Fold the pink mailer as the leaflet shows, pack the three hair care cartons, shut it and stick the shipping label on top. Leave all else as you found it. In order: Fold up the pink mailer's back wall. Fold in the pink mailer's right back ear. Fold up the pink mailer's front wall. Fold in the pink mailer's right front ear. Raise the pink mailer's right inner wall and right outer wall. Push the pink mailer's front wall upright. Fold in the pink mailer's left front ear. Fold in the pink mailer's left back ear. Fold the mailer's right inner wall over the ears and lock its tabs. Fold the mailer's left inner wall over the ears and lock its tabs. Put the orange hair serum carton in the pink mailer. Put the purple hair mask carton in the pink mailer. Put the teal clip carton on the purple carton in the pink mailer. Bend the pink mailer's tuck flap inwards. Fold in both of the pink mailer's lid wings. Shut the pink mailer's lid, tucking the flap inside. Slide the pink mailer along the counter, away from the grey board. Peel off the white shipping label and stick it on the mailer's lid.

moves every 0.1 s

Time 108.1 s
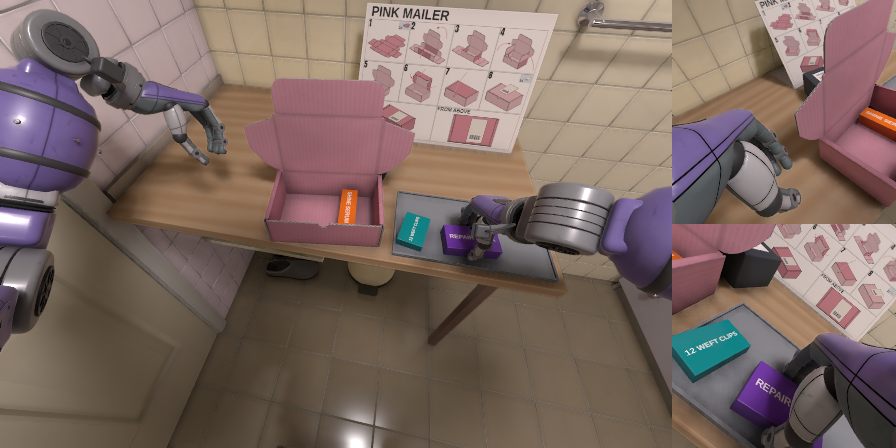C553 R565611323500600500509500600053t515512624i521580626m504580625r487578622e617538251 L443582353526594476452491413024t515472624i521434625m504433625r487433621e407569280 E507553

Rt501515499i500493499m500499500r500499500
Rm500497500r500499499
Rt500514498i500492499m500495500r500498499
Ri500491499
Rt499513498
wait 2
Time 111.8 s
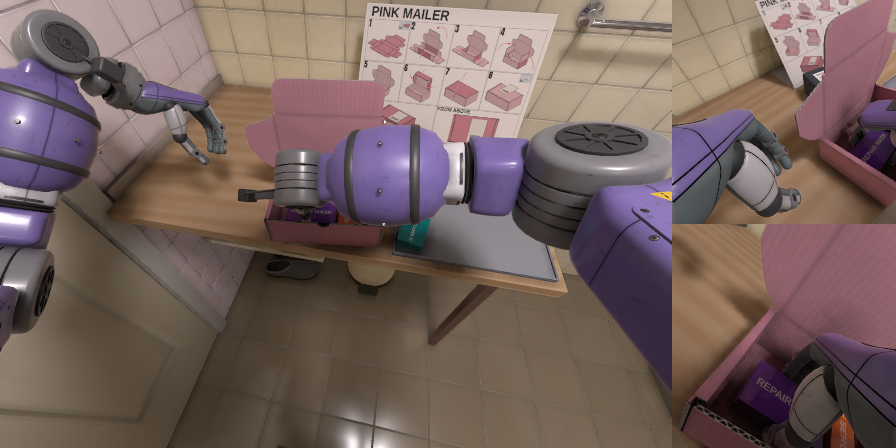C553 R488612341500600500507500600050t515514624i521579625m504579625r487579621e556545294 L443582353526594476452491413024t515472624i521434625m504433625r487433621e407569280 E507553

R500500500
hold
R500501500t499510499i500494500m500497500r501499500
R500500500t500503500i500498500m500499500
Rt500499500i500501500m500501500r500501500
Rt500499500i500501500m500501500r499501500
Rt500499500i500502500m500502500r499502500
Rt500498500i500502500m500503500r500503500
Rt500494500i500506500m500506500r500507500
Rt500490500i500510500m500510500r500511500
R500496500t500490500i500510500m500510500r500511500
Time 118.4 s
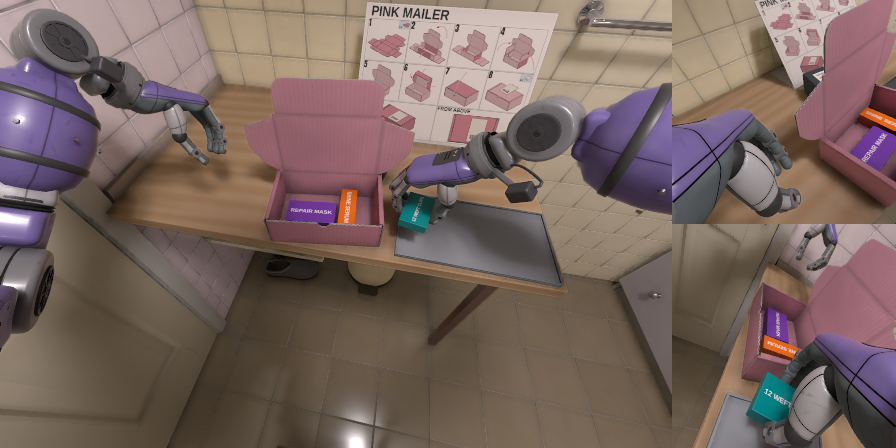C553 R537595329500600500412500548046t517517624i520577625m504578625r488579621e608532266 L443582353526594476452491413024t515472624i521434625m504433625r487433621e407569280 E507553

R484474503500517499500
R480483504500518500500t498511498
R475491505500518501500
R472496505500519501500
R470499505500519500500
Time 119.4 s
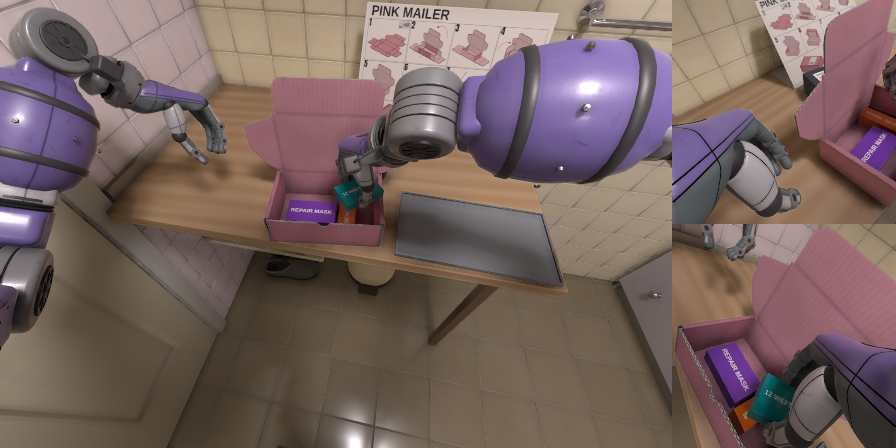C553 R508589335500600500463501593046t516517624i520577625m504578625r488579621e589527284 L443581353526594476452491413024t515472624i521434625m504433625r487433621e407569280 E507553

R470501506501519501500
R470500506501518500500e462501517
R469500506500518500500e458500516
R469502506500518500500e456503514
R471506506500518500500e456506511
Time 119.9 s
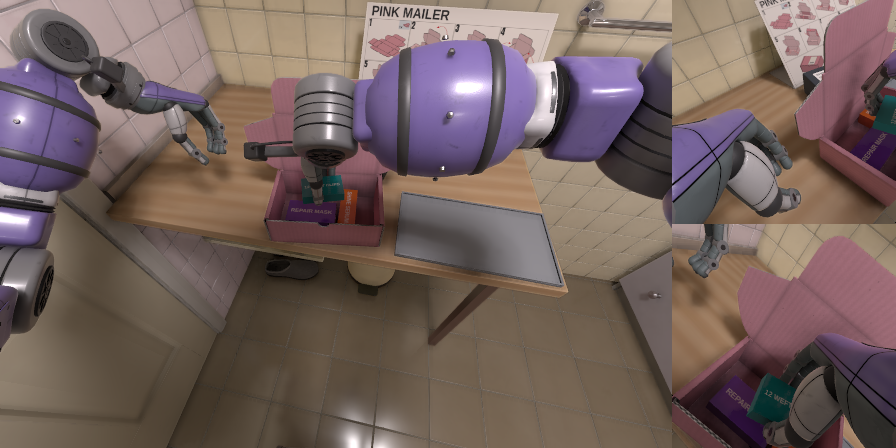C553 R491590339500600500497500600046t516517624i520577625m504578625r488579621e567529293 L443582353526594476452491413024t515472624i521434625m504433625r487433621e407569280 E507553

R478514506500514500500
R489529505500507500500
R497536503
R500530502i501494499r499499500
R500520501
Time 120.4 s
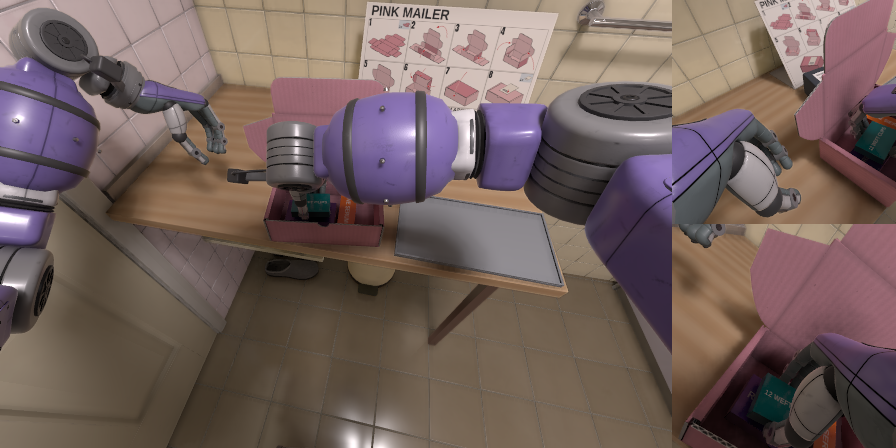C553 R487604341500600499507501600046t515517624i521577625m504578625r487580621e556538295 L443582353526594476452491413024t515472624i521434625m504433625r487433621e407569280 E507553

R500508500
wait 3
Rt499509499i500496500m500497500 Lt500502500i500498500m500498500r500498500
R500500500t500503500i500499500m500499500r500499500
Rt500499500i500501500m500501500r500501500
Rt500499500i500501500m500501500r500502500
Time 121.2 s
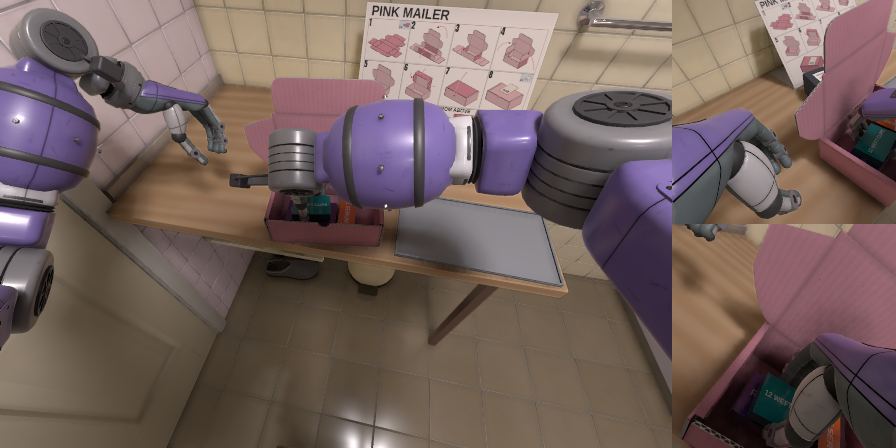C553 R487605341500600500507500600049t515515624i521578625m504580626r487581621e556539295 L443582353526594476452491413027t515474624i521432625m504431625r487431621e407569280 E507553

Rt500498500i500502500m500502500r500503500
Rt500498500i500502500m500503500r500503500
Rt500496500i500504500m500504500r500504500
R500497500t500496500i500503500r500501500
R501484499m500501500e502488501
R502470498i500501500r501499500e503479502
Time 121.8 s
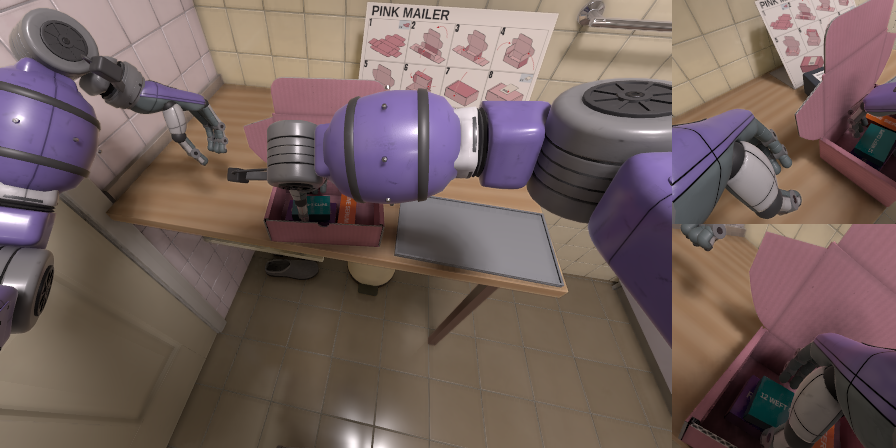C553 R487600340500600500507500600057t515511624i521582625m504583625r487584621e557537295 L443582353526594476452491413027t515474624i521432625m504431625r487431621e407569280 E507553

R505465493
R508469488
R507482492
R503494497
R500500500
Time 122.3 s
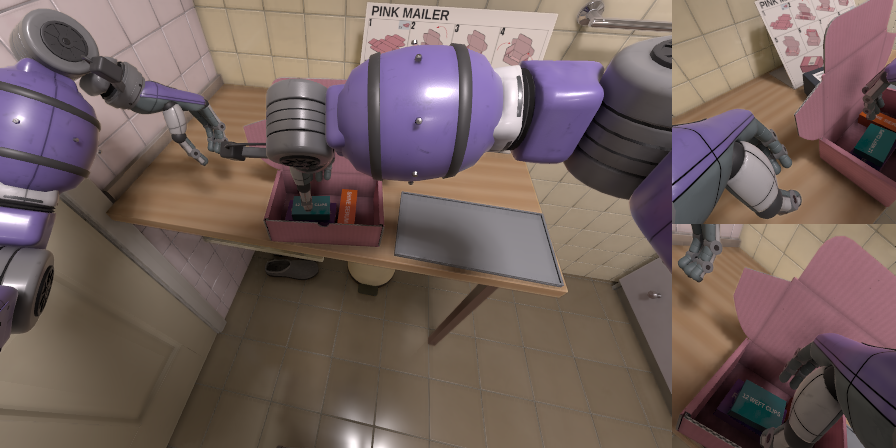C553 R490590337500600500507500600058t515510624i521583625m504583626r488584621e561530295 L443582353526594476452491413027t515474624i521432625m504431625r487431621e407569280 E507553

hold
hold
Re501515499
Re502533497
Re500540495
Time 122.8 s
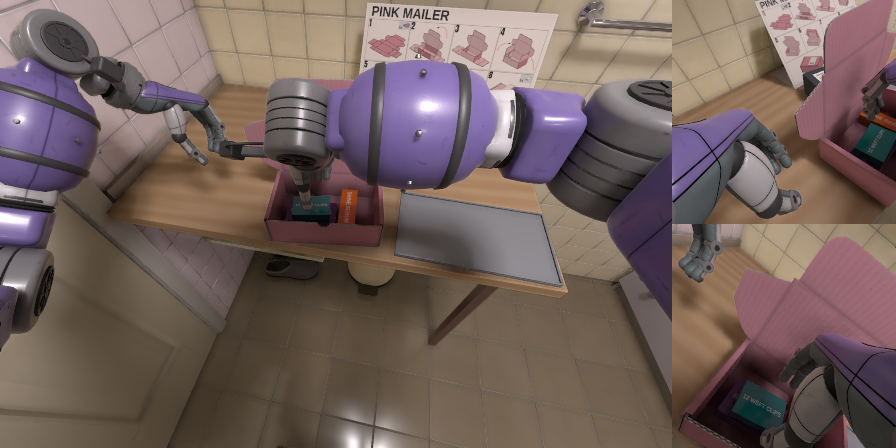C553 R489590337500600500507501600058t515510624i521583625m504583626r488584621e562537294 L443582353526594476452491413027t515474624i521432625m504431625r487431621e407569280 E507553

R500500500e497540493
Re494540492
Re492539490
Re489536489
Re486535487
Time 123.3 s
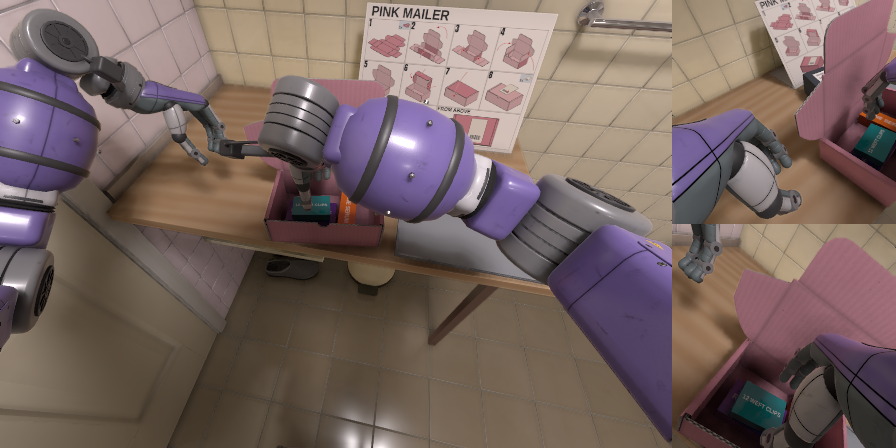C553 R489590337499600499507501600058t515510624i521583625m504583626r488584621e558557289 L443582353526594476452491413027t515474624i521432625m504431625r487431621e407569280 E507553

R500501500e487528488
Re493513494
hold
hold
hold
B498500501
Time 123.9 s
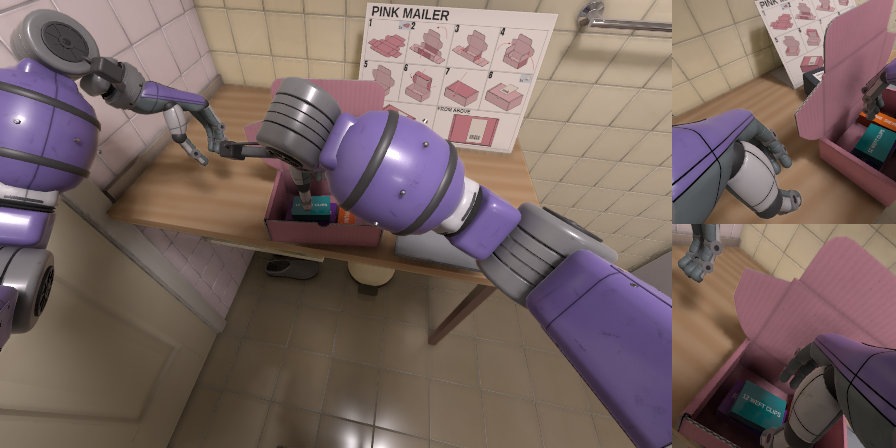C553 R489590337500600500507500600058t515510624i521583625m504583626r488584621e555565286 L443582353526594476452491413027t515474624i521432625m504431625r487431621e407569280 E507553

B488499504
B473498509
B461496512
B458496513
B467497511
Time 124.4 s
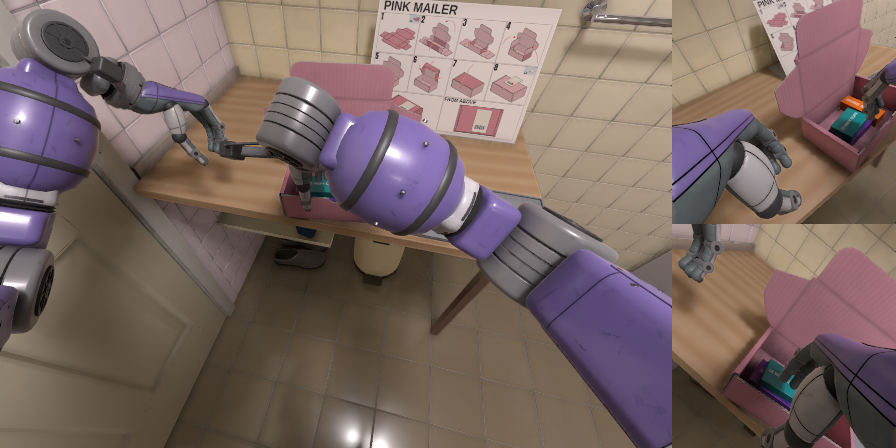C553 R489589337500600500507500600058t515510624i521583625m504583626r488584621e556565290 L443581354526594477452492413027t515474624i521432625m504431625r487431621e408569284 E507553

B483499506
hold
hold
hold
hold
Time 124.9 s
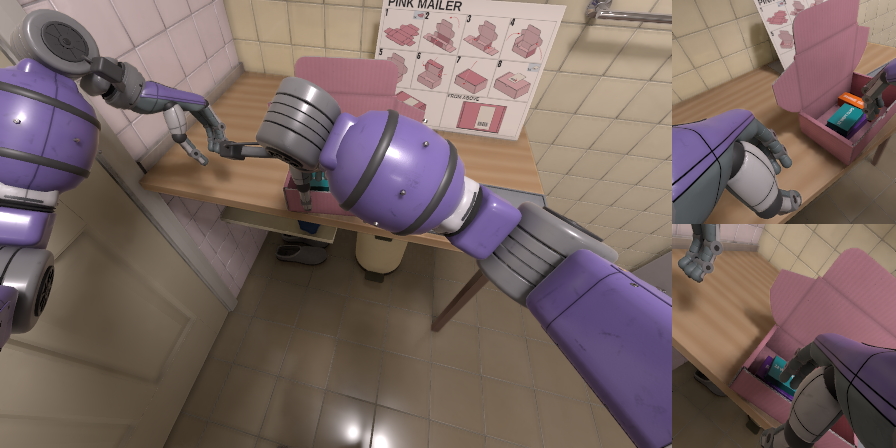C553 R489590337500600500507500600058t515510624i521583625m504583626r488584621e555565286 L443582353526594476452491413028t515474624i521432625m504431625r487431621e407569280 E507553

hold
hold
hold
R506483510501500500500t500504500i500496501m500496500r500496500
R512465519502501500500t500510500i500490501m500490500r500490500e508471513
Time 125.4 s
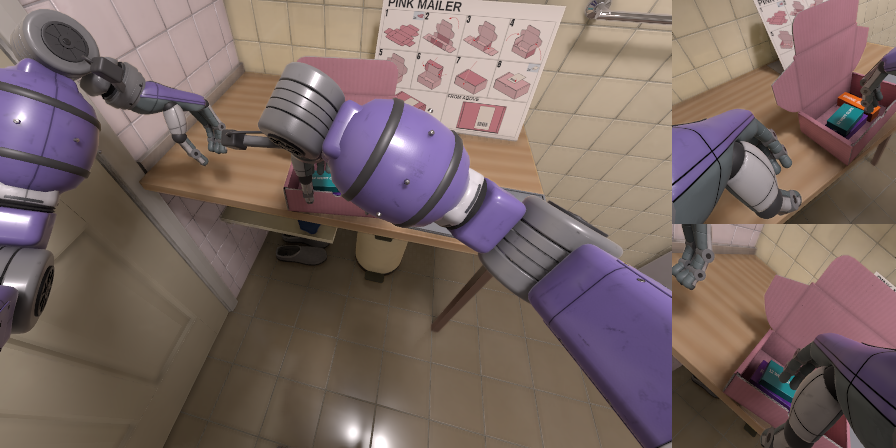C553 R491585340500600501507499600054t515512624i521581625m504581626r488581621e556563287 L443582353526594476452491413028t515474624i521432625m504431625r487431621e407569280 E507553

R514458524503501500500t500512500i500488500m500488500r500488500e512458516
R514459524503501499500t500511500i500492500m500489500r500489500e511459513
R514460524503501500500t500503500i500494500m500494500r500495500e506467509
R515460524503501500500t500502500m500497500r500497500
R515459524503501500500t500499500i500498500
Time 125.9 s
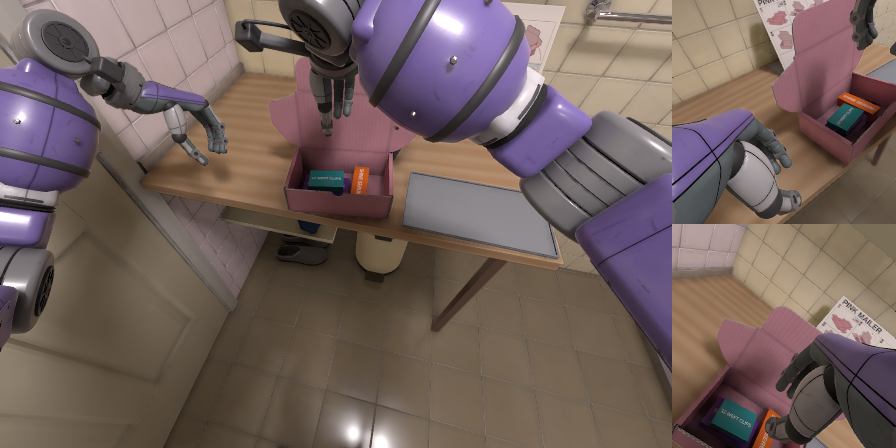C553 R499562354500600506509494599031t515523624i521568626m504569626r488569621e560544293 L443582353526594476452491413028t515474624i521432625m504431625r487431621e407569280 E507553

R514461525503501500500t500506499i500496499m500497499
R512465530503501499500t500502500i500499500m500499500
R510470535503501499500t500503500i500498500m500499500
R508480541503501500500t499500500i500502500m500501500
R506490543504501500500
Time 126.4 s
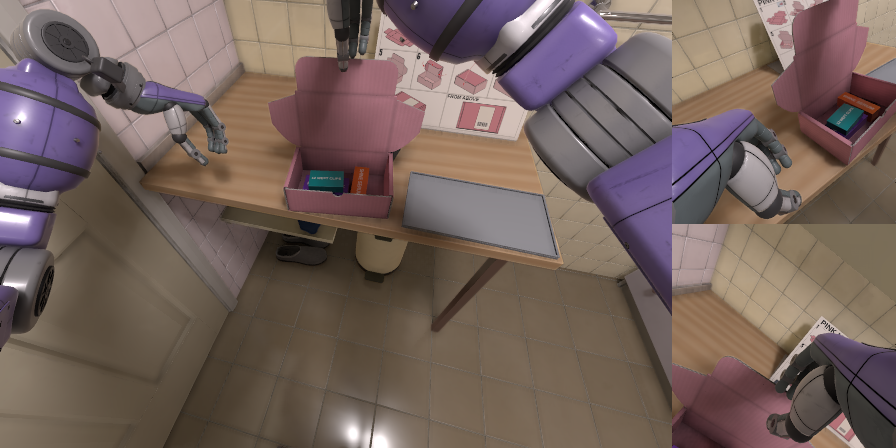C553 R505547373501599511511489599026t515526624i521567625m504567625r488569621e555531296 L443582353526594476452491413028t515474624i521432625m504431625r487431621e407569280 E507553

R503497528
R501500509
hold
hold
R499501500
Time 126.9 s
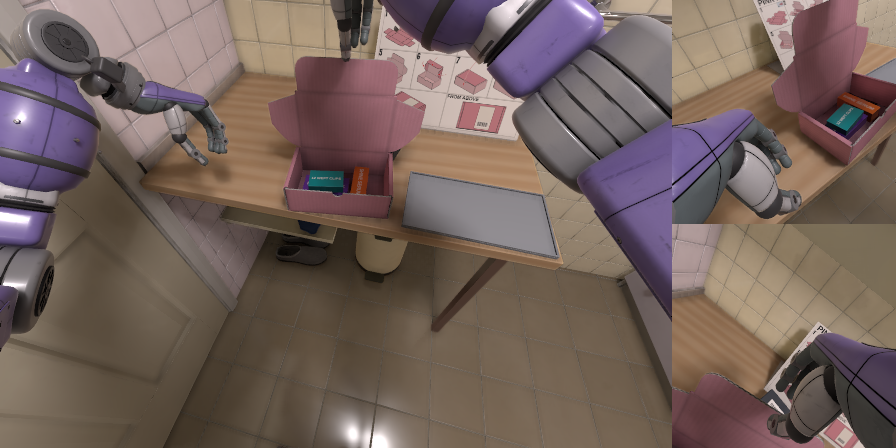C553 R506546377501599513511487599027t515526624i521568625m504568625r488569621e551529296 L443582353526594476452491413028t515474624i521432625m504431625r487431621e407569280 E507553

hold
R499510500502500499500t500504500i500495500m500495500r500495500
R499527499506501499500e514520497
R500530499508501499500i500495500m500495500
R500516499507500500500t500503500i500495500m500495500r500495500
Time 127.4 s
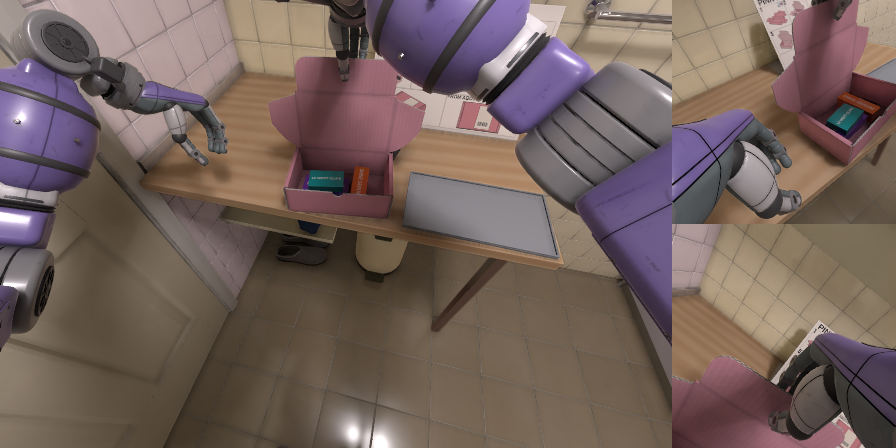C553 R506555377503598521512478597018t515530624i521563625m504562625r488564621e555535295 L443582353526594476452491413028t515474624i521432625m504431625r487431621e407569280 E507553

R499503499505500500500t500503500i500495500m500495500
R499500499505500499500t500503500i500495500m500495500r500495500
R500501499504500499500t500503500i500495500m500495500r500495500
R501501499504500500500t500503500i500495500m500495500r500495500
R500500499504500500500t500504500i500495500m500495500r500495500
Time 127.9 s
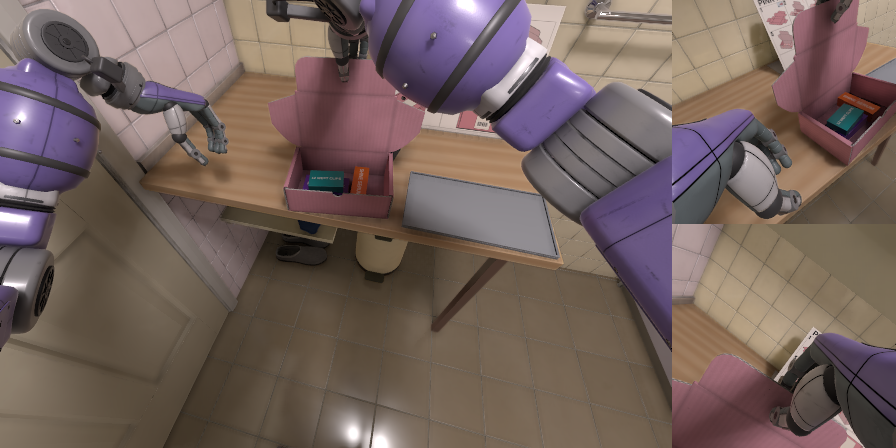C553 R505556377504595530512470595006t515534624i521555626m504555625r488556622e558539295 L443582353526594476452491413028t515474624i521432625m504431625r487431621e407569280 E507553

R500500499505500499500t500504500i500494500m500495500r500495500
R500500499505500499500t500504500r500496500
R500501499504500500500t500501500i500498499m500499499r500496500
R500502497507500499500t501512496i499493497m501497498r500498499
R499503494513500498500t503523490i498488494m501494497r500497498
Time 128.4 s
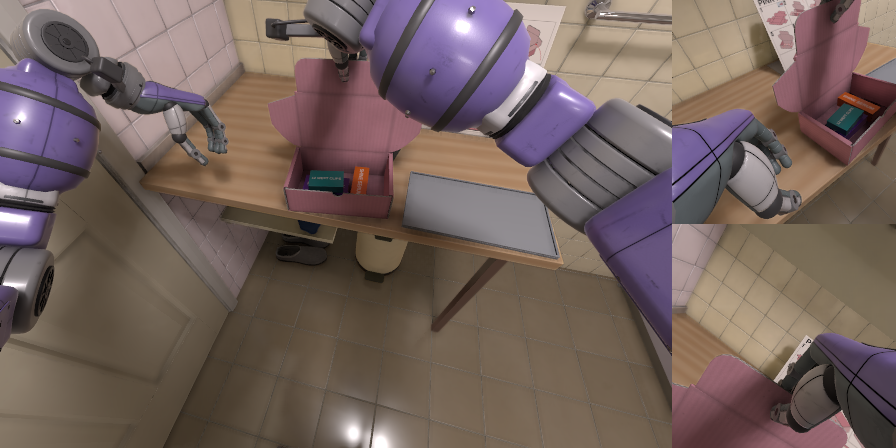C553 R505556376505591541511458590000t515537624i521551625m504552625r487553622e561541294 L443582353526594476452491413028t515474624i521432625m504431625r487431621e407569280 E507553

R499504490517500498500t504530486i498484492m501492496r501495498
R499506489519500498500r501495498e514516493
R499507490519500498500i499483492m500491495
R499508490518500498500r501494497
R499509491518500498500
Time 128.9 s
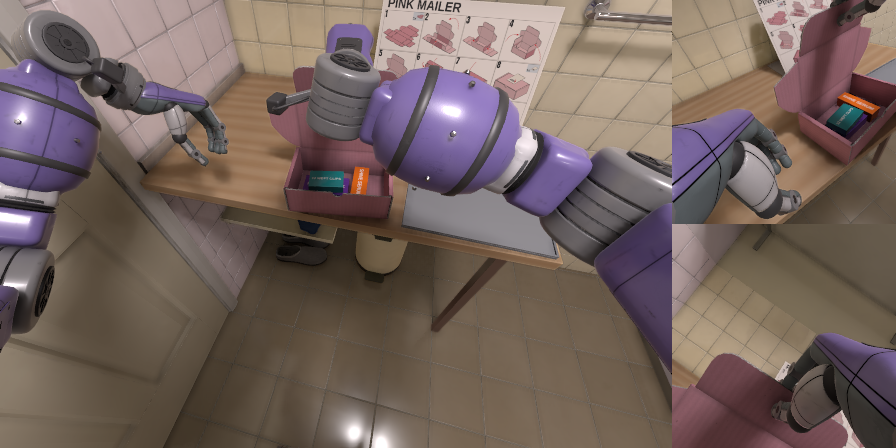C553 R505557372508571570508430571000t515539623i521551625m503551625r487553622e567550290 L443582353526594476452491413028t515474624i521432625m504431625r487431621e407569280 E507553

R500511492518501498500
R500512493518501498500e503516494
R500513493518500498500e502515494
R500514494518500498500e500517493
R500517494518501498500e497518493
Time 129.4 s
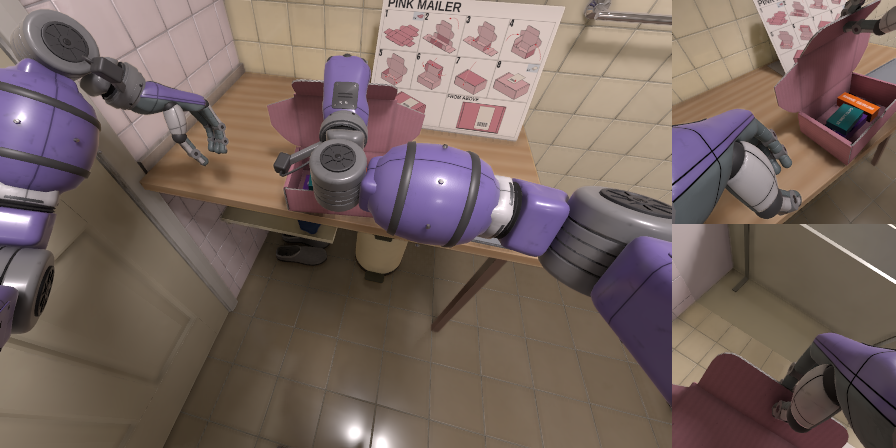C553 R504560367511543590505410543000t515539623i520552625m502552625r487553622e569558287 L443582353526594476452491413028t515474624i521432625m504431625r487431621e407569280 E507553

R500521493518501498500e494519493
R500526494518500499500t503525488m502490495e492519492
R500524495514500499500
R500514499506500499500
hold
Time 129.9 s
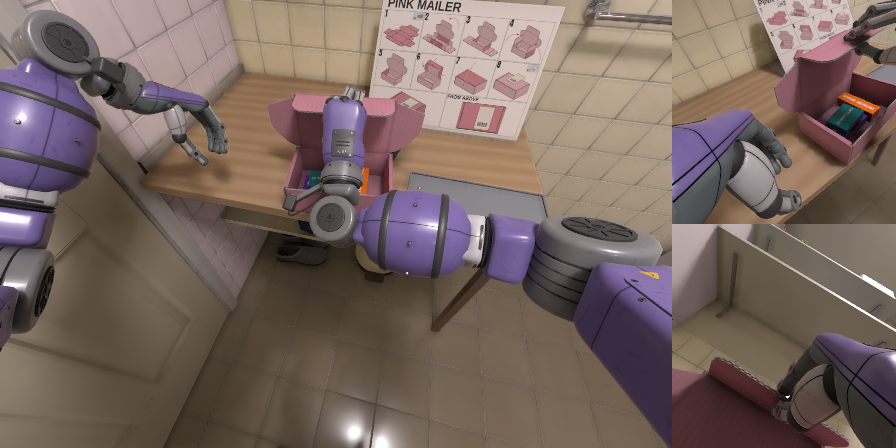C553 R504566365511520597502402520000t515539623i520551625m503551625r488551621e566566284 L443582353526594476452491413028t515474624i521432625m504431625r487431621e407569280 E507553

hold
R500503499t502521492i499487495m502493497r500497499 Lt500503500i500497500m500497500r500497500
R500502497t501507498i500496499m501498499r500499500 Lt500506500i500494500m500494500r500494500
R500503498t500500499i500501500m500501500r500501500
R501505500t500499500i500502500m499502500r500502500 Lt500504500
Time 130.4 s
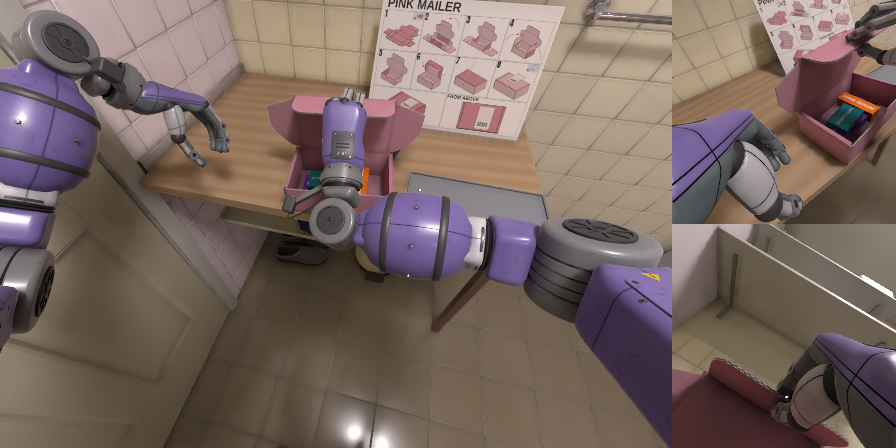C553 R504566363511520597502402520001t515537624i520553626m503553625r487552622e567566283 L443582353526594476452491413038t515480624i521427625m504426625r487426621e407569280 E507553

R500507501t500499500i500502500m499502500r500502500
R500508501t500498500i500501499m499501499r500502499
R501508501t500495500i500506499m500506499r500506499
R501508500t500489500i500510498m500510499r500512499
R501510500493500501500t500484500i500514498m500517499r501516500
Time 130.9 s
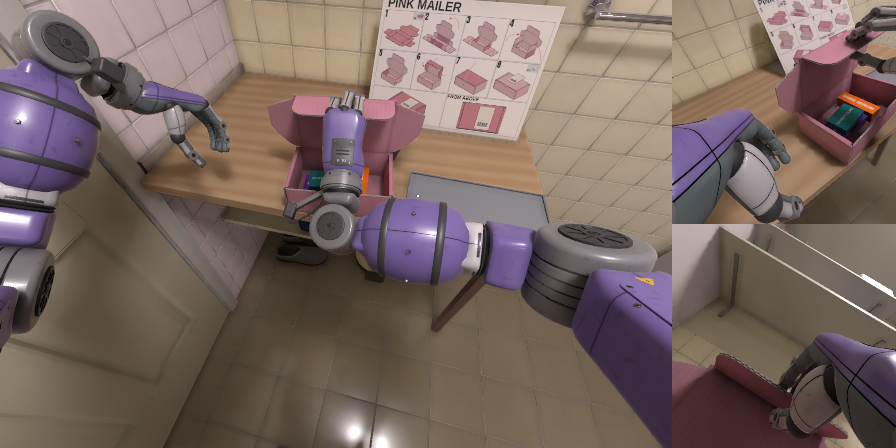C553 R504570363511522597502402522020t515530624i520564625m502564625r487564621e566568283 L443582353526594476452491413040t515481624i521426625m504425625r487426621e407569280 E507553

R500512499486500502500t500486501i501519498m501519499r500519499
R501513500484501502500t500493501i501516499m502515499r501516499
R501513501483501502500i501510499m503509499r501510499e503497501
R501512503483500502500i501502500m503502500e503495503
R500508503483500501500i500497501r500503500e503495503
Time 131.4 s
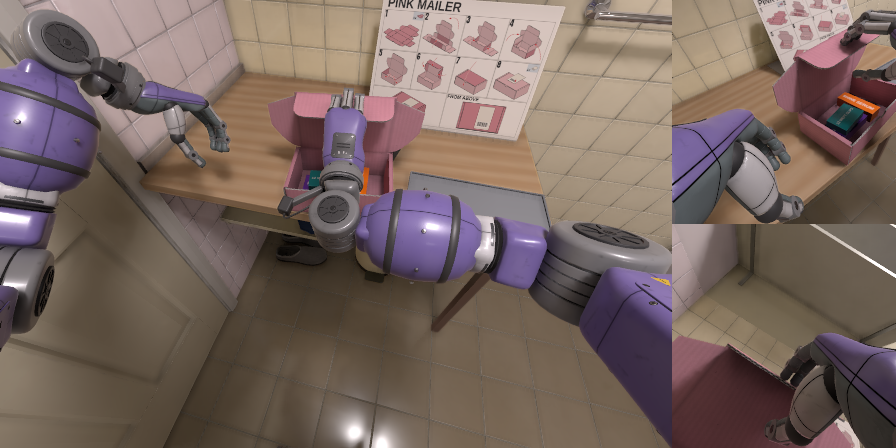C553 R504576362510549587506413548052t515520625i522585624m505586624r488583620e568567283 L443582353526594476452491413040t515481624i521426625m504425625r487426621e407569280 E507553

R500495498482500501500i500494501r500497501e504491504
R500481495481500502500i499492501m501494501r499493501e505484507
R501471497482498504500i500491501m500492501r499491501e508479508
R505467500483496506500i500491501m499491501e512477507
R514473501486494509500i500493500m498493500
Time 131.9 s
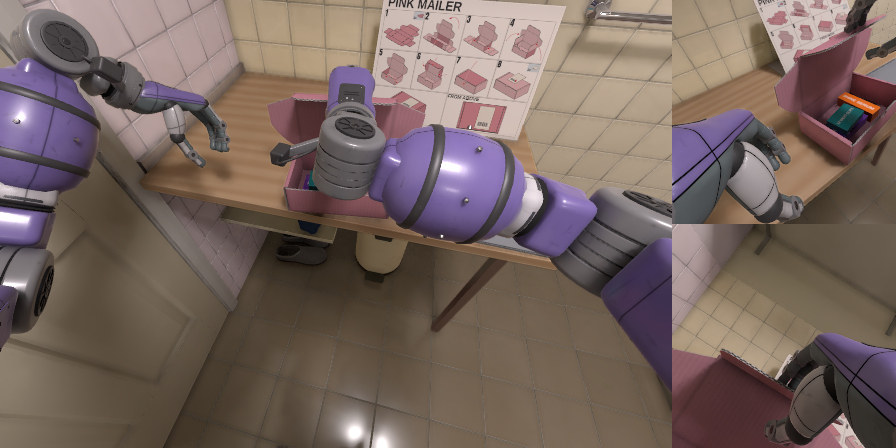C553 R505564360502574567509433574041t515520625i521575625m505577625r487575621e572558286 L443582353526594476452491413040t515481624i521426625m504425625r487426621e407569280 E507553

R522480501488492511500
R528487500489491513500i499500500m499499500
R531492499490492514500i500501500 L501500501500499499500
R531495500491493513500 L504498509499495495500
R532497501491493514500i500501500e534492479 L508497517499491490500
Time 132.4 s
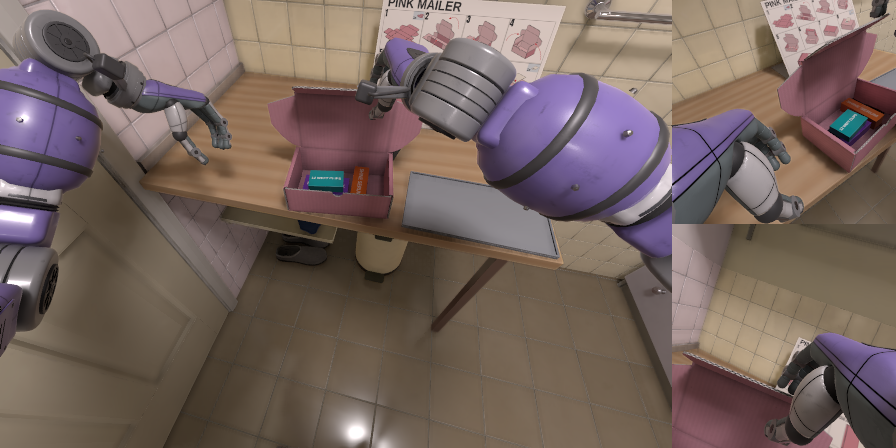C553 R520559359474583550511451587039t515520625i521574625m504574625r487575621e590554278 L445581356532592477456493410040t515481624i521426625m504425625r487425621e408569281 E507553

R534502505491495515500e531492478 L510496522499489488500
R534507508491497515500 L511496521499488488500
R534511510490498515500 L510497521499488488500
R535514511490499515500 L510498521499488487500
R535514512490500516500 L511496521500488487500
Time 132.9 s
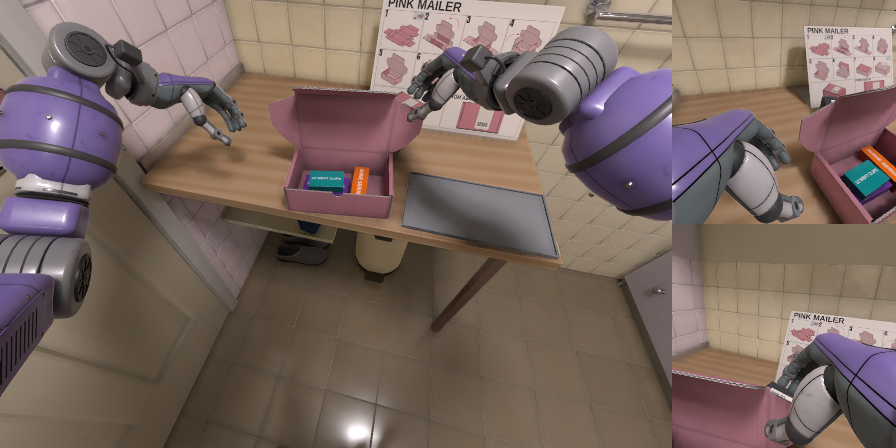C553 R537564363448579534518472594040t515520625i521574625m504574625r487575621e603552267 L451579368557581485476499403040t515481624i521426625m504425625r487425621e415571284 E507553

R534514512490500516500 L511496521500488488500
R530516512490500516500 L510497521499488488500
R525519512490501515500 L511497520499488488500
R520523512491502515500 L511498520499488487500
R513524511492502515500 L510498519499489488500
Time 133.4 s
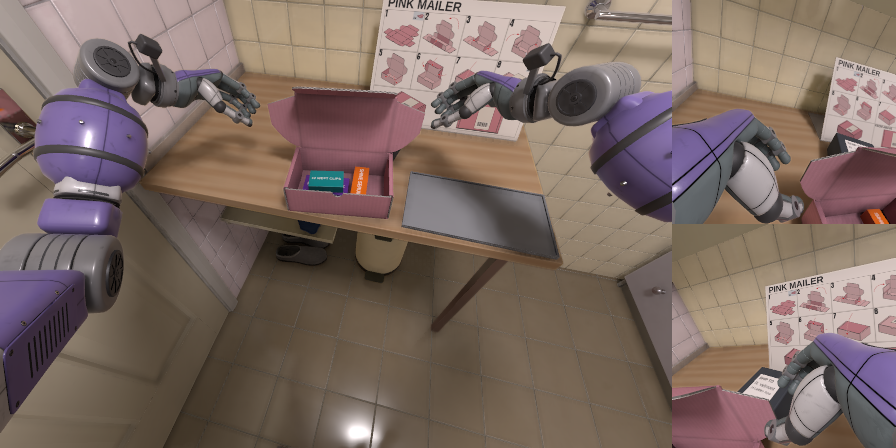C553 R551574369427565522525495597040t515520625i521574625m504574625r487575621e605554265 L458577379576564498498500400040t515481624i521426625m504425625r487425621e422574287 E507553

R506517507494502509500 L507498512500493493500
R502505503498501503500 L502499504500497498500
hold
hold
R482500503t500504499i500498500m500497500r500498500 L518501498t500496500i500502500m500502500r500502500
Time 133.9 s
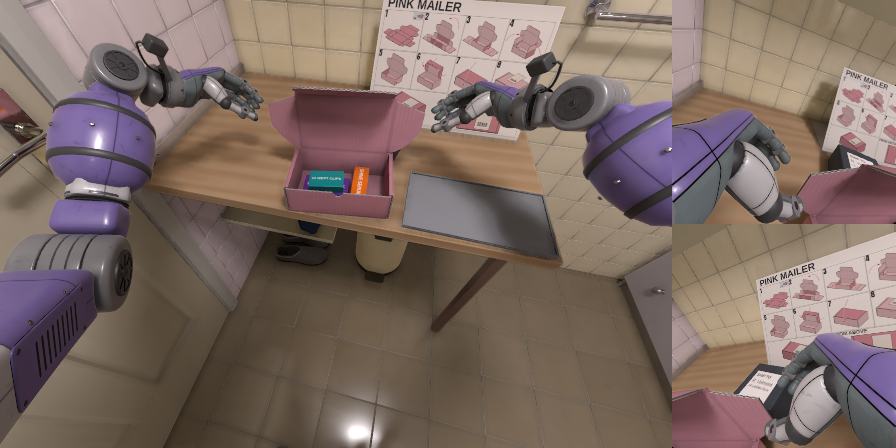C553 R551576371424561521526500597040t515520625i521574625m504574625r487575621e603556265 L460576382579561502502500400040t515481624i521426625m504425625r487425621e424574287 E507553

R467500506500499500500t500506499i500496500m500495500r500495500e488499514 L533501497500499500500t500494500i500504500m500504500r500505500
R474500505t500506500i500495500 L526500497i500504500
R492500502i500496500m500495500r500495500 L508499499t500495500i500504500m500504500r500505500
Rt500503500i500496500m500495500r500495500 Lt500496500i500504500m500504500r500505500
Rt500504500i500496500m500495500 Lt500496500i500504500m500504500r500505500
